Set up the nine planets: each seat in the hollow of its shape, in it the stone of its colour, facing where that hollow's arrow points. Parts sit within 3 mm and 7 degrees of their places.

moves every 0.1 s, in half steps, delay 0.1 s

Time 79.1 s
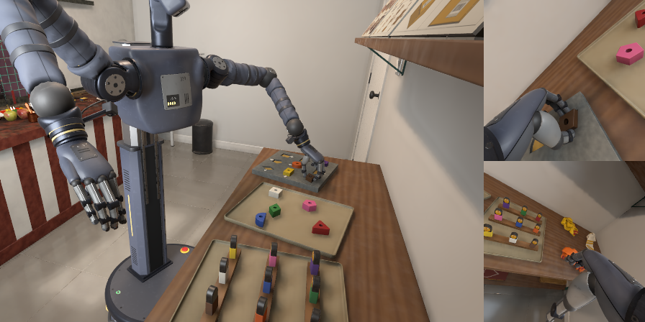C522 R438583382500600500578500437096t515488623i521606624m504606625r487607622l472604602e378477432 L584638551500600500413500549033t514480624i524433625m506432625r490457556l478458551e534548626

L498470498500504500500t501511500i500486500m500487500r500503503l501503503
L495466492500508500500t501507500r500501505l501502505
L485474481500520500500t500503500m501494500r500501503
L474486468500534500500r500499505l500500502
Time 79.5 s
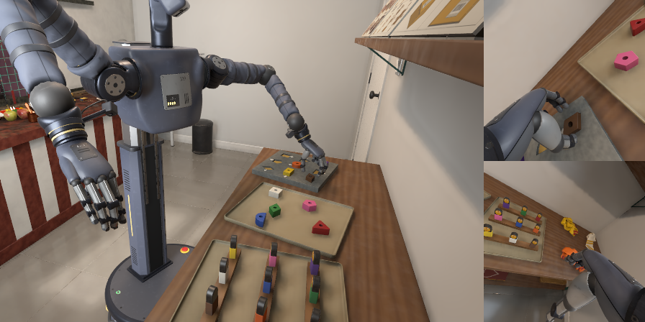C522 R437583382500600500578500437096t515488623i521606624m504606625r487607622l472604602e378477432 L583632549500600500415500553054t515489624i524420625m506420625r490459560l479461555e533546627

L465492453500548500500t500499500r500501505l500499503
L458494443500558500500r500501505
L454494440500562500500l500500503
L454494440500564500500e522506476
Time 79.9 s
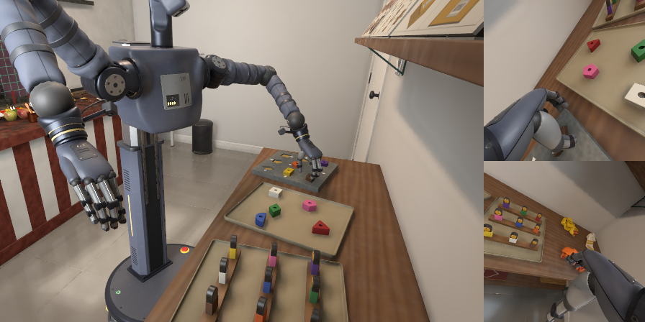C522 R437583382500600500578500437096t515488623i521606624m504606625r487607622l472604602e378477432 L575630539500600501441500581054t515488624i524419625m507419625r490460566l479460558e534546626

L454498438498566500500e527512466
L456500439498566500500
L454502440500564500500
L454500440500564500500
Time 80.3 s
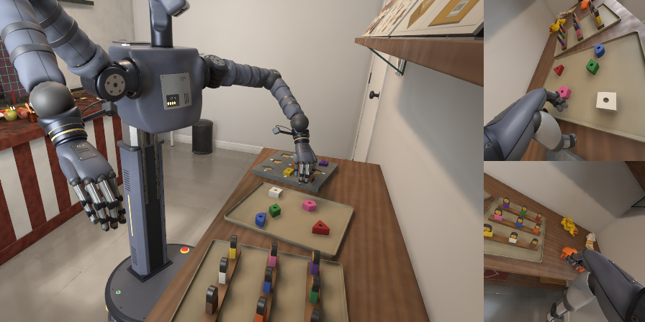C522 R437583382500600500578500437096t515488623i521606624m504606625r487607622l472604602e378477432 L565630525500600500487500599054t515488624i524419625m507419625r490460566l478461559e539549619

L454500438500564500500
L454498438500564500500
L454500438500566500500
L454502438500564500500
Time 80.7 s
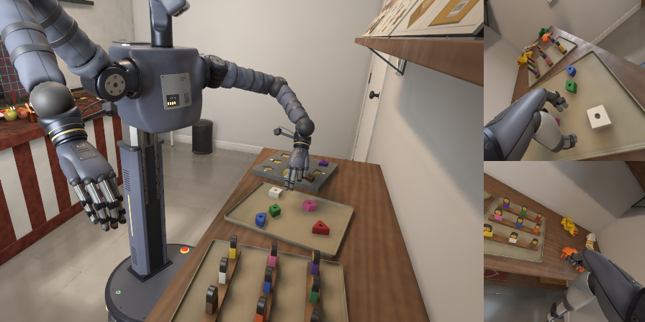C522 R437583382500600500578500437096t515488623i521606624m504606625r487607622l472604602e378477432 L553630510500600500541500591054t515488624i524419625m507419625r490460566l478461559e547558603

L454504440500564500500
L454506440500564500500e523522407
L454506438500564500500
L454506438500564500500
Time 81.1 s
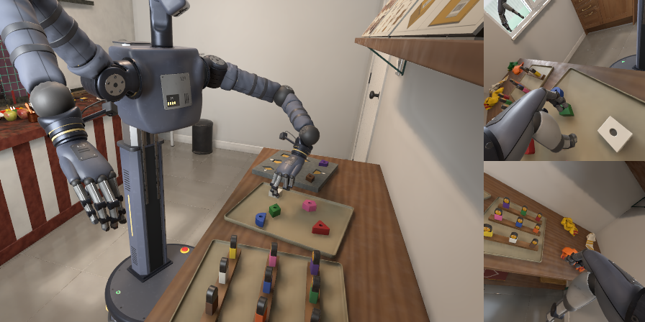C522 R438583382500600500578500437096t515488623i521606624m504606625r487607622l472604602e378477432 L543631496500600500580500560054t515488624i524419625m507419625r490460566l478461559e552563583

L454508438500564500500
L454508440500564500500
L454506440500562500500
L456506441500560500500e482502384
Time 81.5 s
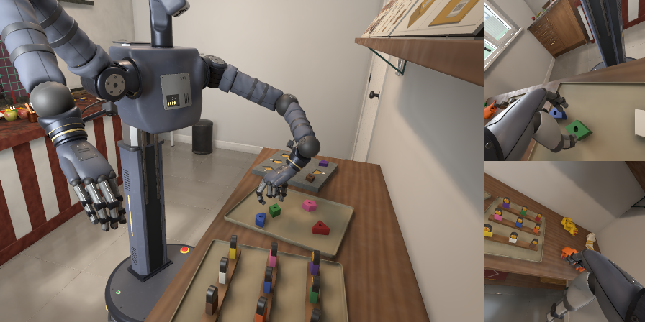C522 R438583382500600500578500437096t515488623i521606624m504606625r487607622l472604602e378477432 L534633484500600500598500521054t515488624i524419625m507419625r490460566l478461559e552567565

L460506447500556500500
L465504453500548498500
L476504468500534498500
L487502483500518500500
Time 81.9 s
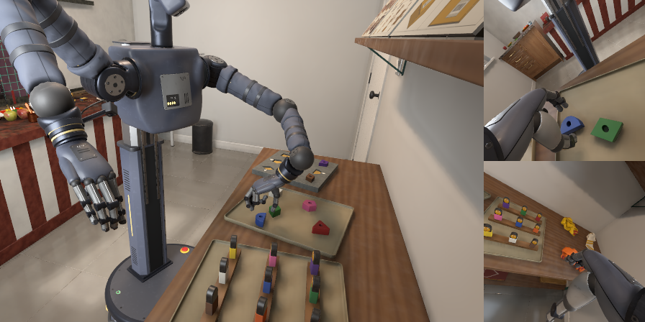C522 R437583382500600500578500437096t515488623i521606624m504606625r487607622l472604602e378477432 L526634473500600500598500481054t515488624i524419625m507419625r490460566l478461559e547567542

L494504494500508500500
L498506500
hold
L500500500
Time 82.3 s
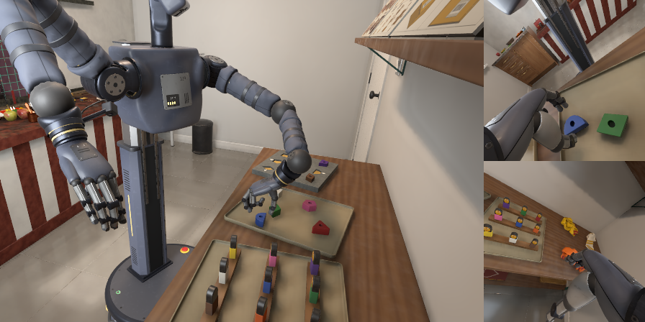C522 R437583382500600500578500437096t515488623i521606624m504606625r487607622l472604602e378477432 L525635472500600500597500476054t515488624i524419625m507419625r490460566l478461559e545568537

hold
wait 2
L502506500t500495500i500505500m500505500
L504514498
L502520498t500495500i500505500m500505500
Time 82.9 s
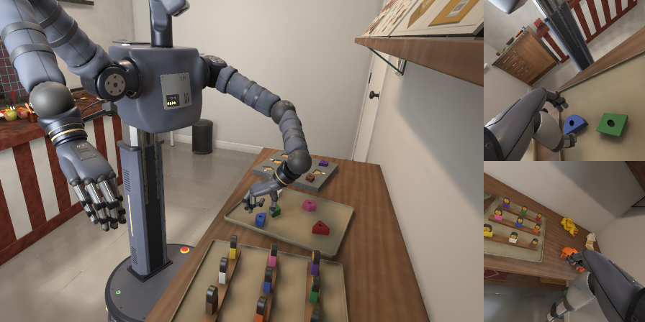C522 R437583382500600500578500437096t515488623i521606624m504606625r487607622l472604602e378477432 L525636472500600500597500476049t515486624i524421625m507422625r490460566l478461559e545568537

L502522500t500496500i500505500m500505500
L502520500t500496500i500505500m500505500
L502516500t500496500i500505500m500505500
L500512500t500496500i500505500m500505500
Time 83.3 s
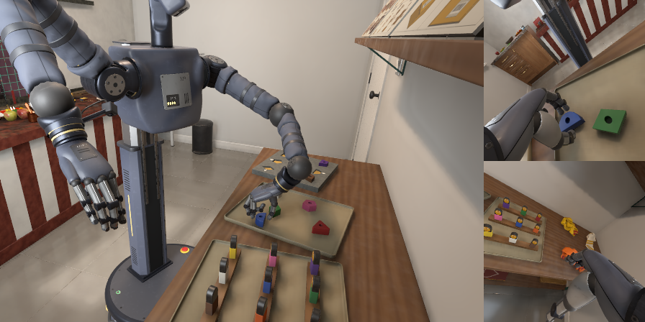C522 R437583382500600500578500437096t515488623i521606624m504606625r487607622l472604602e378477432 L525640471500600500597500476038t515480624i524428625m506428625r490460566l478461559e543570536

L500508500t500496500i500505500m500505500
L500504500t500496500i500505500m500506500
Lt500496500i500506500m500506500
Lt500499500i500501500m500501500
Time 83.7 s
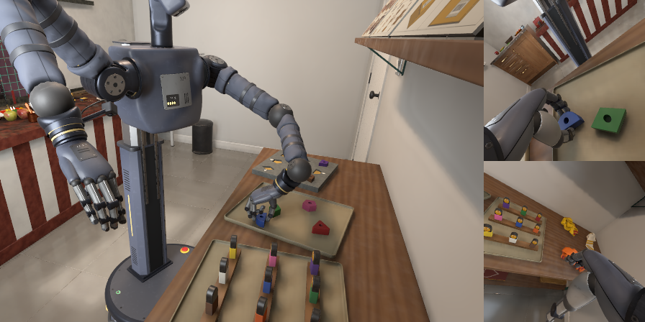C522 R437583382500600500578500437096t515488623i521606624m504606625r487607622l472604602e378477432 L525641471500600500597500476028t515477625i524434626m507434626r490460566l478461559e542571536

Lt501488497i499506498m500505497r500500499l501500499
Lt502475492i498511496m499511495r500500497l501500497
Lt504466487i498516494m499516492
L500498502t503468488m499516493r500500497
L498490502t503468488i498517494m499517493r500500497l500500498
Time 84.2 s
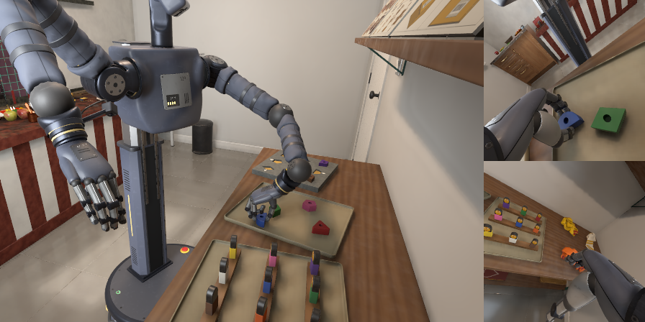C522 R438583382500600500578500437096t515488623i521606624m504606625r487607622l472604602e378477432 L526642471500600500597500476024t515474624i524434625m506435625r490460564l479461557e543571536

L498478502498502502500r500500497l500500498
L502462504498500502500r500500497l501499498e515480511
L507452509500494500500r500500497l501499498e521472520
L518458523502480500500
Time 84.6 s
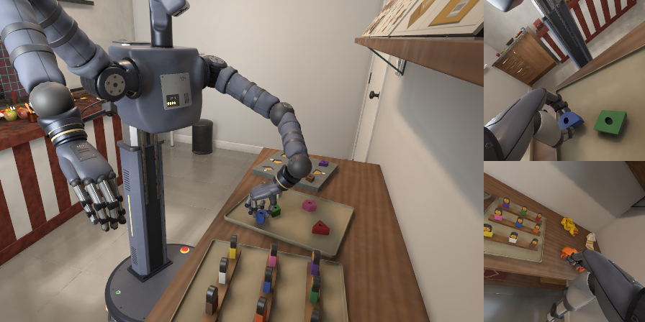C522 R438583382500600500578500437096t515488623i521606624m504606625r487607622l472604602e378477432 L526636472500600499597500476024t515474624i525435625m506435625r491460560l479460554e546567539

L529472542500466500500m500516493r500499497l500500498
L542484561500452500500
L553488574500442502500
L556490578500436502500t504467487r499499499l500499499e519486630
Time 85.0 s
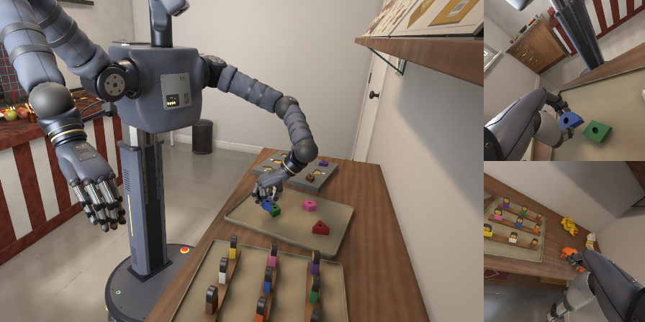C522 R437583382500600500578500437096t515488623i521606624m504606625r487607622l472604602e378477432 L533630483500600500600500506024t515474624i525435625m507435625r491459557l479460552e552566560

L556492580500436500500e508480631
L556490580500436500500e499476626
L556490580500436500500r500498499l500499499
L556494580500434502500
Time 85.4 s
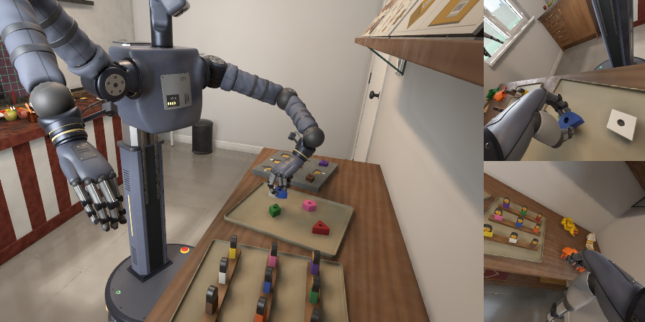C522 R438583382500600500578500437096t515488623i521606624m504606625r487607622l472604602e378477432 L544628498500600499588500548024t515474624i525435625m507435625r490459557l479459551e553562581

L556496580500434502500
L556498580502436500500
L556500580502436500500
L556496578500436500500
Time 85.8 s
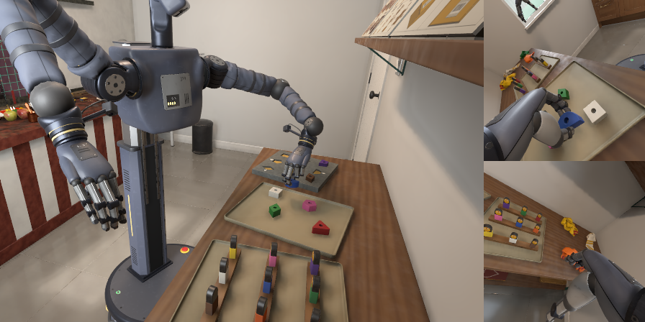C522 R438583382500600500578500437096t515488623i521606624m504606625r487607622l472604602e378477432 L557627516499600500554500584024t515474624i525435625m507435625r490457556l478458550e547556605

L556492580500436500500
L556490580500436500500
L556492580500436500500
L556500580502436500500
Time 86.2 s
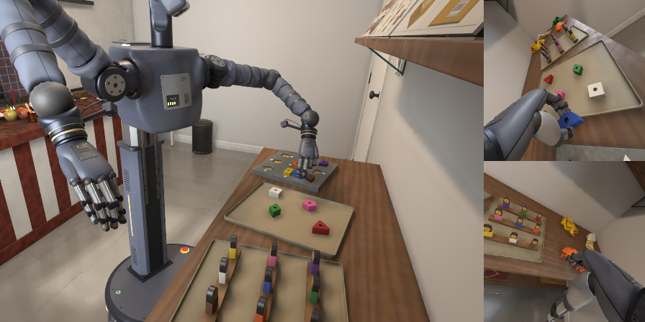C522 R438583382500600500578500437096t515488623i521606624m504606625r487607622l472604602e378477432 L570626534499600499507501600024t515474624i525435625m507435625r490457556l478458550e538548621

L556506580502434500500
L556508578500434498500
L556508578500436498500
L556510580500436500500t505467487
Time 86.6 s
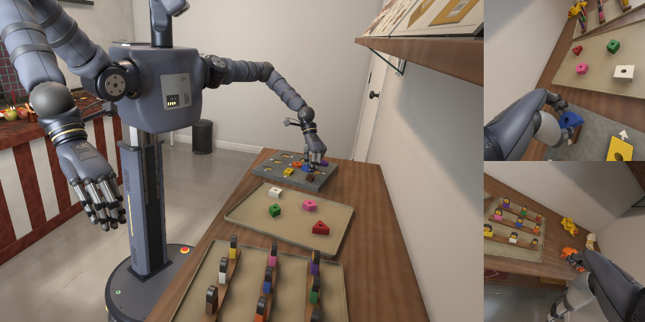C522 R438583382500600500578500437096t515488623i521606624m504606625r487607622l472604602e378477432 L582627552500600500458500591024t515474624i525435625m507435625r490457556l478458550e531542630

L555510576500438500500
L545514565502446500500
L536518551502458500500
L522524530500474500500
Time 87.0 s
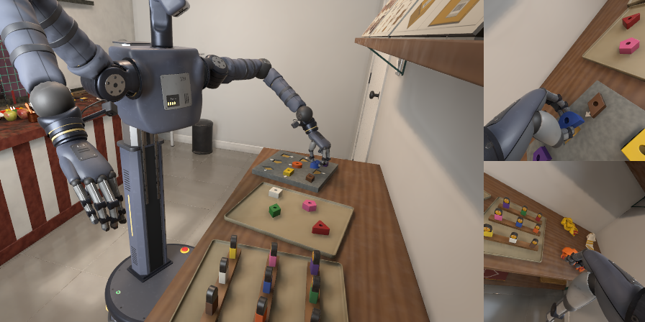C522 R438583382500600500578500437096t515488623i521606624m504606625r487607622l472604602e378477432 L594629568500600499422500563024t516474624i525435625m507435625r490457556l478458550e528539632

L511526513500486500500
L504520504
L500512502
hold
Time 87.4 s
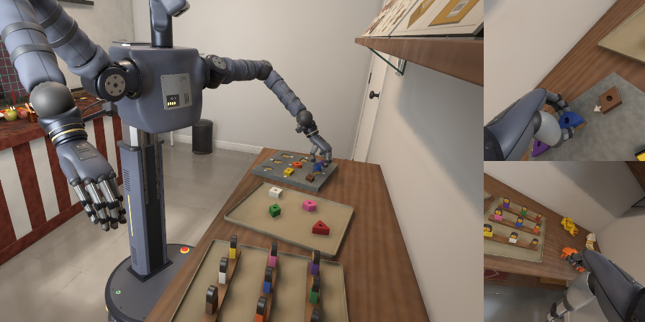C522 R438583382500600500578500437096t515488623i521606624m504606625r487607622l472604602e378477432 L597635572499600499414500552024t516474624i525435625m507435625r490457556l478458550e529541631

L500502500
L500500500
hold
hold
L500500500500498500500
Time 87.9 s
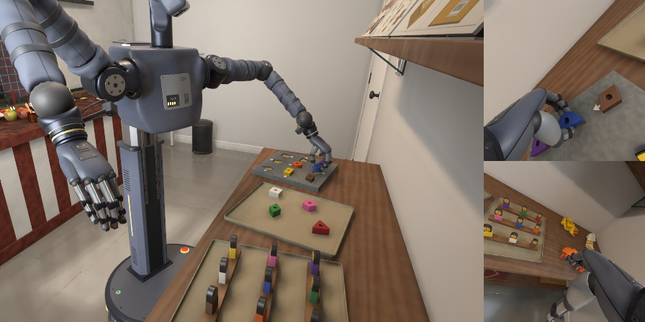C522 R438583382500600500578500437096t515488623i521606624m504606625r487607622l472604602e378477432 L597635572499600500415500552024t516474624i525435625m507435625r490457556l478458550e529541631

hold
L500504500
L500508502
L500510502500498500500
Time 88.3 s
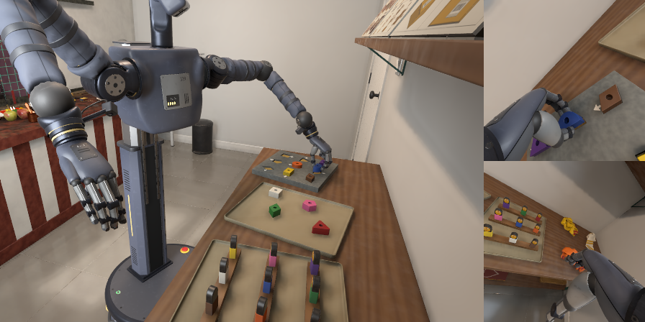C522 R438583382500600500578500437096t515488623i521606624m504606625r487607622l472604602e378477432 L597636572499600500414500551024t516474624i525435625m507435625r490457556l478458550e530541631

L500508500
L500508500
L500508500
L500506500
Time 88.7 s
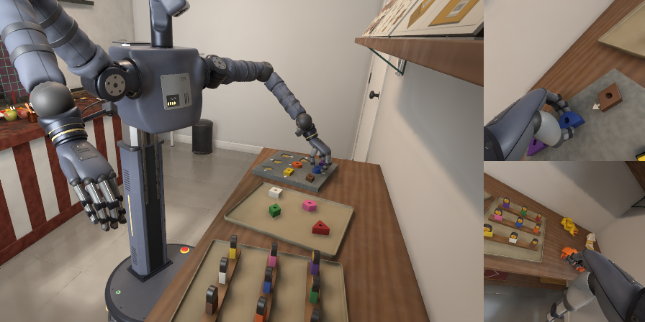C522 R438583382500600500578500437096t515488623i521606624m504606625r487607622l472604602e378477432 L597638573499600499414500550024t516474624i525435625m507435625r490457556l478458550e530542630

L500504500
L500502500
hold
hold
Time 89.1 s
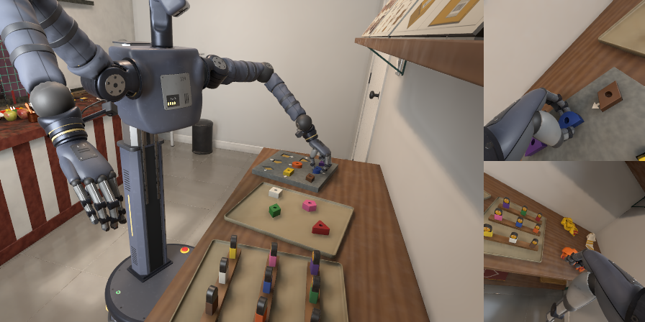C522 R438583382500600500578500437096t515488623i521606624m504606625r487607622l472604602e378477432 L597639573499600499414500550024t516474624i525435625m507435625r490457556l478458550e531543630

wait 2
Lt502483495i498509498m499508497
L500498500t500501500i500501500m500501500
Lt500501500i500499500m500499500
L500494500t500502500i500497500m500497500
L500486500t500502500i500496500m500496500
L500478500t500506500i500492500m500492500r500501502l500501501
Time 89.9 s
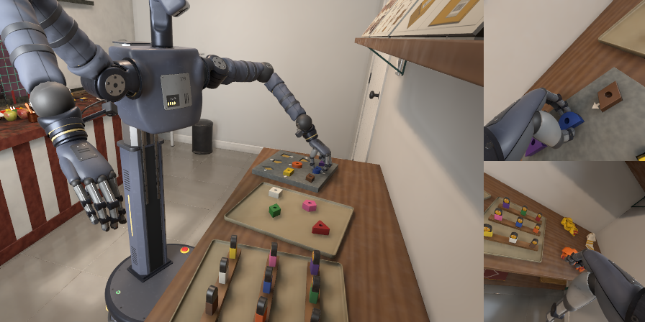C522 R438583382500600500578500437096t515488623i521606624m504606625r487607622l472604602e378477432 L597638573499600500414500550030t515477624i525432625m507433625r490457556l478458550e530542630

L498470496t500514500i500485500m500485500r500503503l501502505
L497466488t500517500i499482500m500482500r500502506l500502504
L493474465500502500500t500512500i499487500m499487500r500501504l501502506
L488484443l500501504
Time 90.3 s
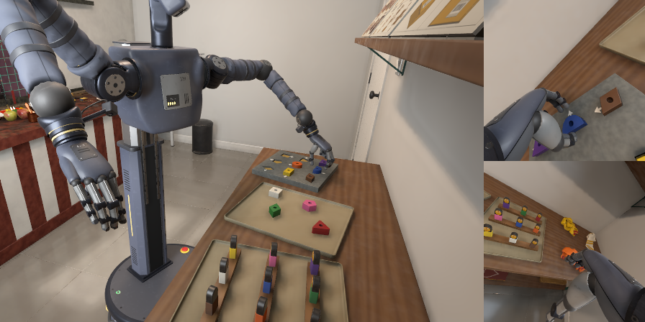C522 R437583382500600500578500437096t515488623i521606624m504606625r487607622l472604602e378477432 L597632571500600500414500550061t515492624i525415626m507416626r490460560l478460555e529540631

L484488421500504500500r500500502l500500504
L481490406r500500502l500500502
L479490400500504500500r500500502e535522464
L479490398r500500502l501500501e537522457
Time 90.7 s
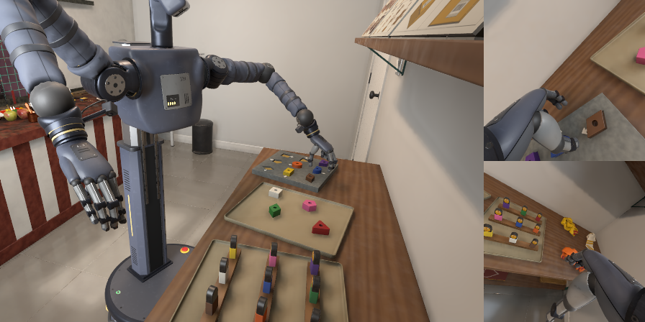C522 R438583382500600500578500437096t515488623i521606624m504606625r487607622l472604602e378477432 L593629555500600499415500552068t515495624i524412625m506412626r490460563l478461559e533544627

L480490396500504498500r500500502e538530451
L477498398r500500502
L479502398500504500500
L479510398
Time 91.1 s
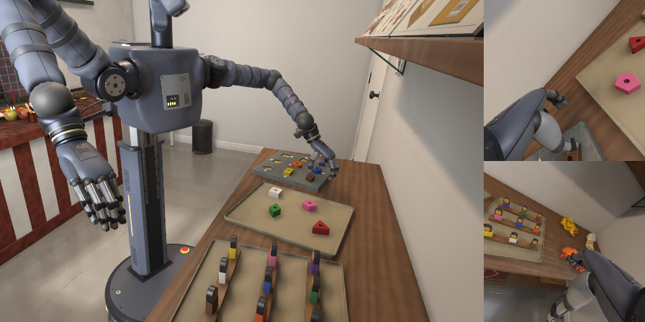C522 R437583382500600500578500437096t515488623i521606624m504606625r487607622l472604602e378477432 L588628529500600500416500555068t515495624i524412625m506412626r490460565l479461560e543553613

L479510398500504500500
L477506398500504500500
L479504398500504500500
L479506398500504498500e522524413
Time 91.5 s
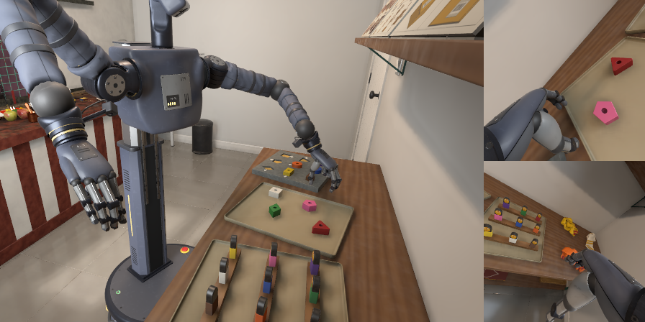C522 R438583382500600500578500437096t515488623i521606624m504606625r487607622l472604602e378477432 L584630507499600500418500557068t515495624i524412625m506412626r490460566l479461560e549561596

L479508398500504498500
L477508398
L478508396500504500500
L479508398
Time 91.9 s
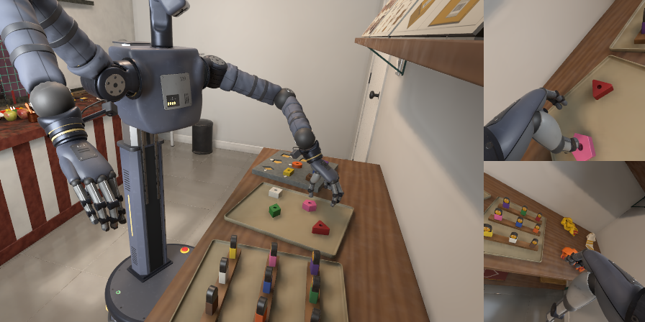C522 R438583382500600500578500437096t515488623i521606624m504606625r487607622l472604602e378477432 L579632484500600500419500559068t515495624i524412625m506412626r490460566l479461560e552566575

L481508408500504498500
L484508423
L488506445498502500500e494504447
L492504467
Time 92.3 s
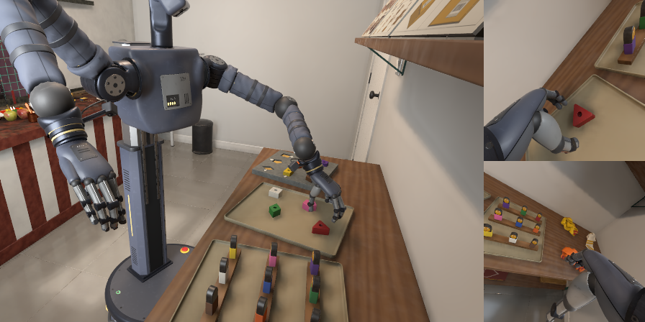C522 R437583382500600500578500437096t515488623i521606624m504606625r487607622l472604602e378477432 L575633465500600501421500561068t515495624i524412625m506412626r490460566l479461560e550569559

L497504486
L500504496
hold
hold
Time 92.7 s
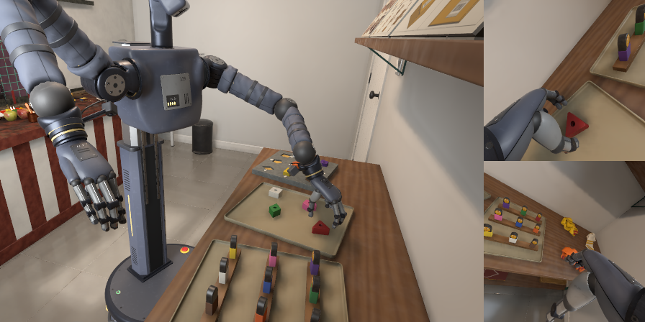C522 R437583382500600500578500437096t515488623i521606624m504606625r487607622l472604602e378477432 L575634462500600500421500562068t515495624i524412625m506412626r490460566l479461560e550570557

hold
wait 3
L500506500t500496500i500504500m500504500
L500514502t500495500i500505500m500505500
L500520502t500495500m500505500
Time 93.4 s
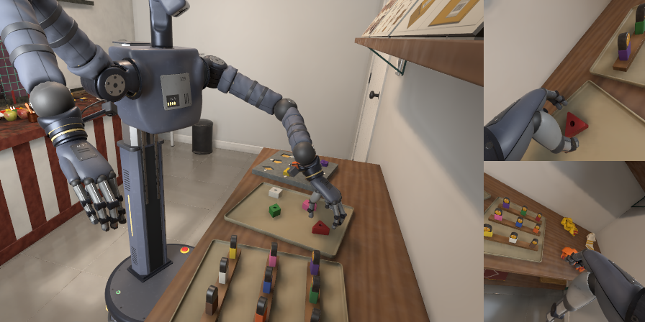C522 R437583382500600500578500437096t515488623i521606624m504606625r487607622l472604602e378477432 L575635462500600500421500562064t515493624i524414625m506414626r490460566l479461560e550570557

L500524500t500495500i500505500m500505500
L500522500t500496500i500505500m500505500
L500516500t500496500i500505500m500505500
L500512500t500496500i500505500m500505500
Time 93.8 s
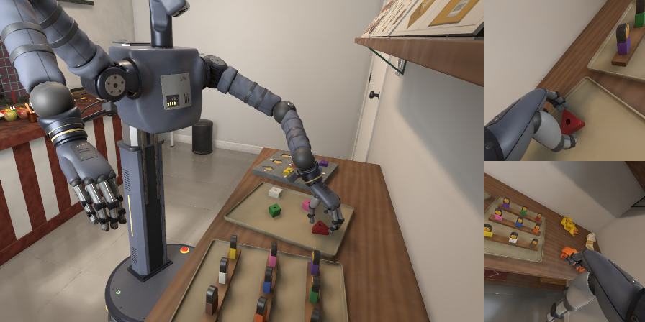C522 R438583382500600500578500437096t515488623i521606624m504606625r487607622l472604602e378477432 L575640462500600500421500562052t515488624i524420625m506420626r490460566l479461560e549572556

L500508500t500496500i500505500m500506500
L500504500t500496500i500505500m500506500
Lt500496500i500506500m500506500
Lt499496500i500506500m500500499
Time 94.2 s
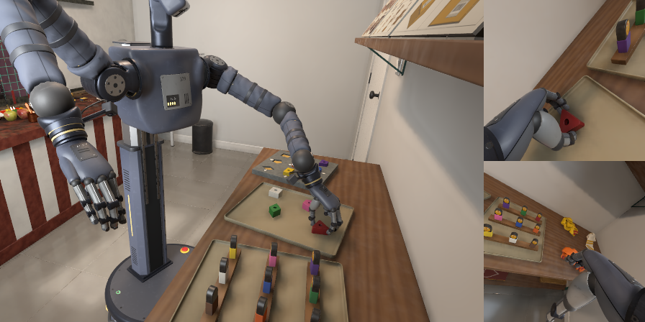C522 R438583382500600500578500437096t515488623i521606624m504606625r487607622l472604602e378477432 L575642462500600500421500562041t515483624i524426626m506427626r490460566l479461560e548573556

Lt500497500i499502500m500502499
Lt501488498i499504499m500506498r500500498l500500498
Lt502480496i498508498m500511497r500500497
L500498502t501484497i499507498m500508498l501500497
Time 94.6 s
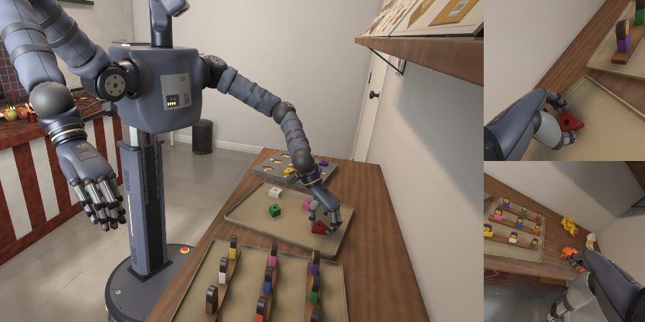C522 R437583382500600500578500437096t515488623i521606624m504606625r487607622l472604602e378477432 L575642462500600500421500562037t515481624i524428626m506429625r490460564l479461558e548573556

L500490500500502500500t501483497i499510498m500509498r500500497
L502476500m500509498r500500497l501500497
L502454500t501482496
L500434500m501509497r500500497l500500498e516466507
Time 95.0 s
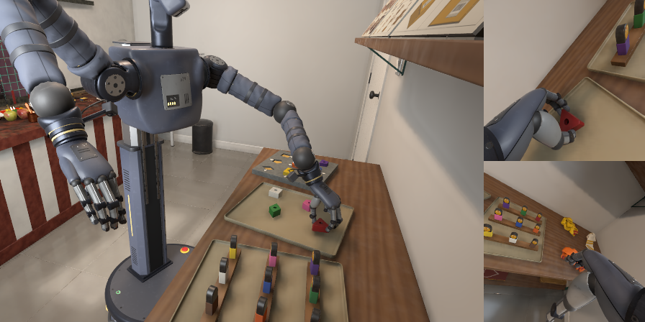C522 R438583382500600500578500437096t515488623i521606624m504606625r487607622l472604602e378477432 L575636462500600500422500562035t516480624i525429625m505430625r491460561l479461555e549571557

L504422504500502500500t501479495i498510498m501510497l500500498
L505420508502506500500t501478494i498511497m500511496r500499497l500500498
L515422515502512500500t501477494l500499498
L520426522500516502500r499499498
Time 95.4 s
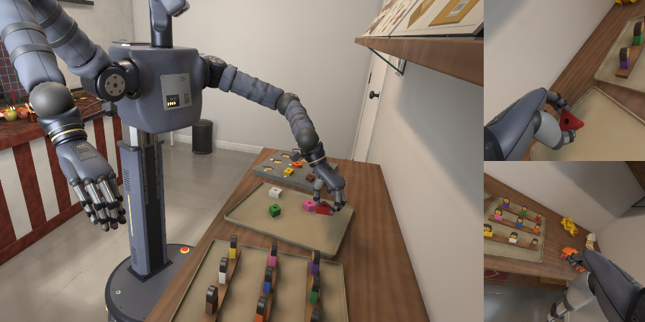C522 R437583382500600500578500437096t515488623i521606624m504606625r487607622l472604602e378477432 L576619464501600500425500566035t516479624i525429625m505430625r491459558l479460553e553563561

L528442530500520502500r499499499l500499499
L532462534500524500500
L530480532500524500500
L526492528500520500500t501479495r500498499l500499499e504484530
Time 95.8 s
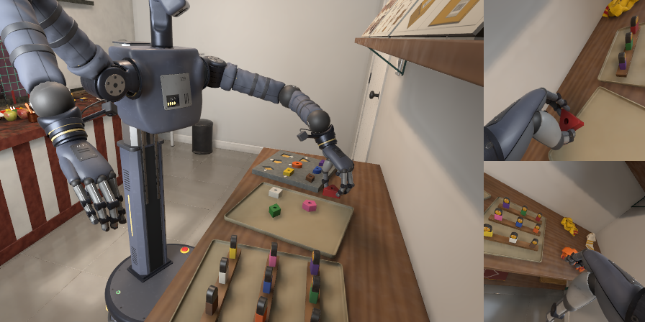C522 R438583382500600500578500437096t515488623i521606624m504606625r487607622l472604602e378477432 L582610470500600500435500576034t515479624i525429625m505430625r490458557l479459552e555558567

L517498519500512500500
L509500511500506502500
hold
L502500500500502500500
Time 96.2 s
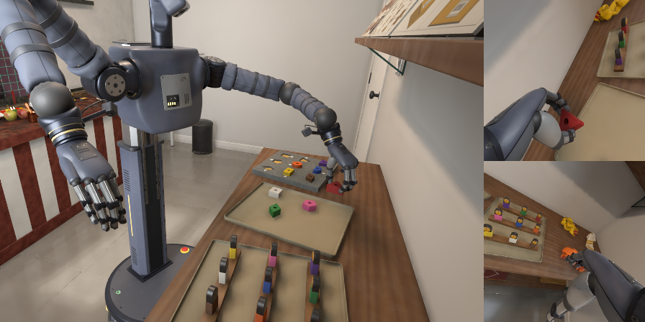C522 R438583382500600500578500437096t515488623i521606624m504606625r487607622l472604602e378477432 L585610474500600500442499582034t515479624i525430625m505430625r490457556l478458551e555556572

hold
hold
B500500501
B500500507
B500500517
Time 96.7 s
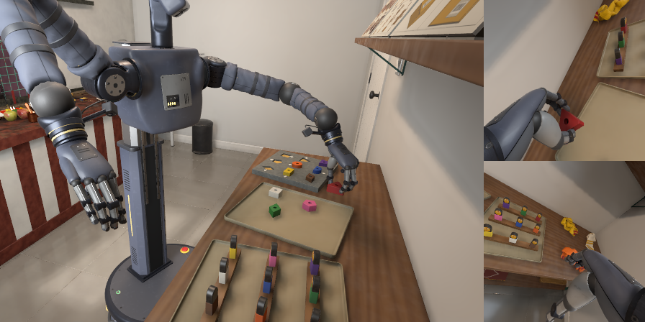C522 R438583382500600500578500437096t515488623i521606624m504606625r487607622l472604602e378477432 L585610473500600500443499582034t515479624i525430625m505430625r490457556l478458551e555556572

B500500529
L502500504 B500500540
R504498502 B500500551
L501498504 B500500559
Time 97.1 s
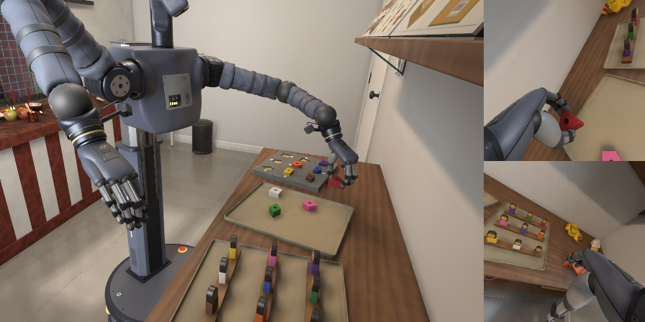C522 R453583384500600500584500446096t515488623i521606624m504606625r487607622l472604602e391477427 L591610490500600501435499576034t515479624i525430625m505430625r490457556l478458551e550556588

B500500566
R502500500 L500498502 B500500571
B500500574
L499500502500498500500 B500500575
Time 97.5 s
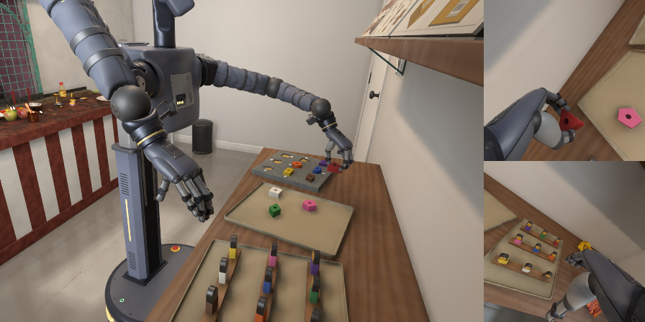C522 R480583391500600500592500462096t515488623i521606624m504606625r487607622l472604602e409477423 L597610521500600500422499563034t515479624i525430625m505430625r490457556l478458551e540556607

B500500575
B500500573
B500500569
B500500563
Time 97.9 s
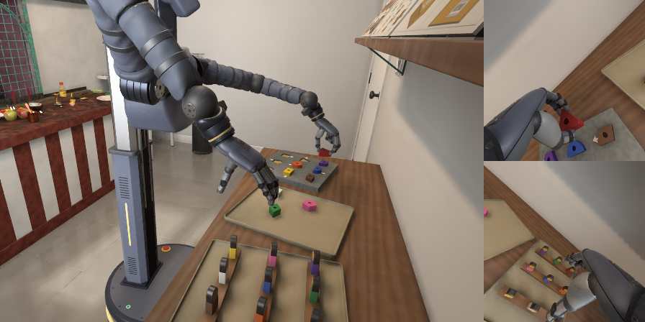C522 R512583408500600500599500484096t515488623i521606624m504606625r487607622l472604602e435477422 L596610560499600500410499543034t515479624i525430625m505430625r490457556l478458551e521556631

B500500555
R497500497 L500498497 B500500546
B500500535
L500498497 B500500524
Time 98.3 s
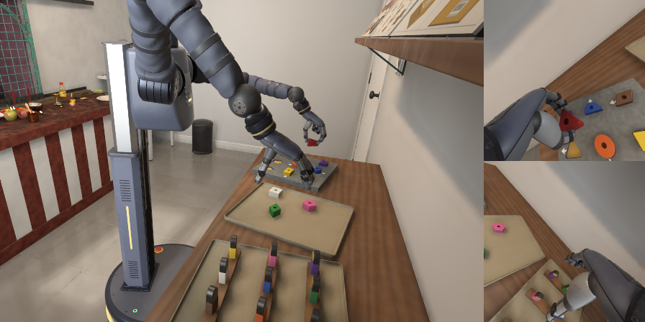C522 R534583426500600500600500502096t515488623i521606624m504606625r487607622l472604602e457477426 L588610591499600500403499525034t515479624i525430625m505430625r490457556l478458551e500556648

L500498497 B500500512
R497500497 L501498496
L502498496500502500500
L499498499
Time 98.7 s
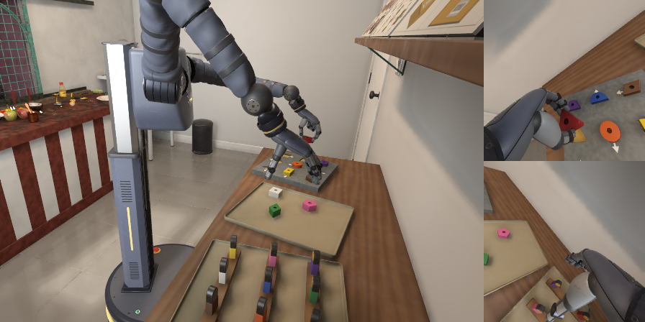C522 R538583429500600500600500506096t515488623i521606624m504606625r487607622l472604602e459477427 L586610596499600500402499522034t515479624i525430625m505430625r490457556l478458551e498556649

hold
hold
hold
L501498504500504500500
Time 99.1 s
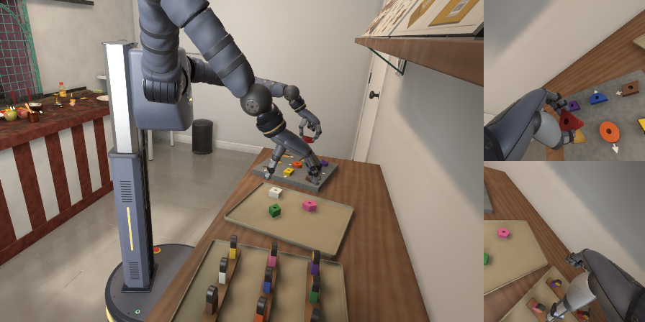C522 R537583429500600500600500506096t515488623i521606624m504606625r487607622l472604602e459477427 L586610596499600500403500523034t515479624i525430625m505430625r490457556l478458551e498556649

L501498510500508500500
L502500520499514499500
L504504527500520500500
L505516534500524500500
